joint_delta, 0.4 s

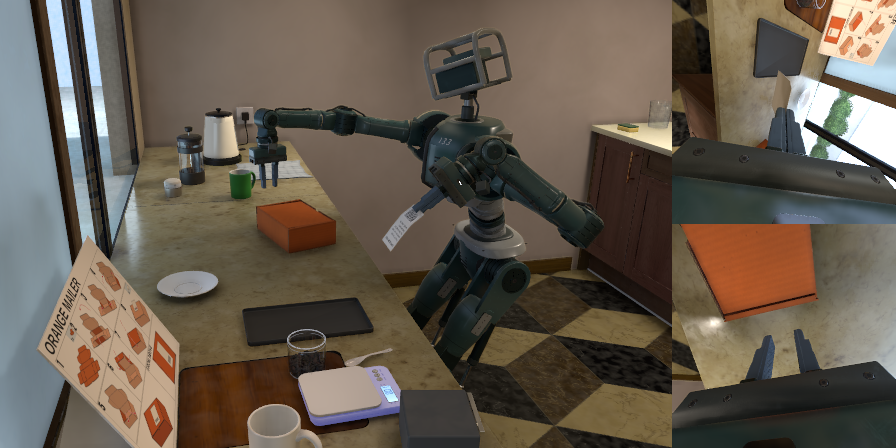R joints 100 14 -92 41 97 -98 -79, 622 -160 135, -1 1 -100, 96 29 0, 28. L joints 126 117 -86 129 -90 77 -79, 344 467 237, 78 -2 -62, 62 -2 78, 0. Torso joints 374. Base. Camera 821 1743 692, -20 -92 -34, -98 21 0

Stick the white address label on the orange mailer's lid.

R500502499506498502504500 L462322420502355432721502 T501 B500500500
